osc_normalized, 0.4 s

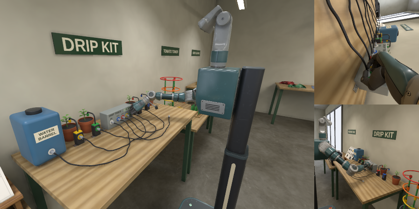R 677 -102 44, 66 10 -75, -9 99 6, 0, tips 21 37 105, 18 60 109, 6 44 74, -10 40 66, -21 39 60. Base. Camera -80 774 513, 49 -82 -31, -86 -52 2

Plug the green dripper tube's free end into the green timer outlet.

[0.016, -0.004, 0.007, -0.194, -0.023, 0.011, 1.00, 0.060, 0.128, -0.072, 0.023, -0.109, -0.066, 0.001, -0.002, -0.018, 0.000, 0.000, -0.019, 0.004, 0.000, -0.022, 0.000, 0.000, 0.000]
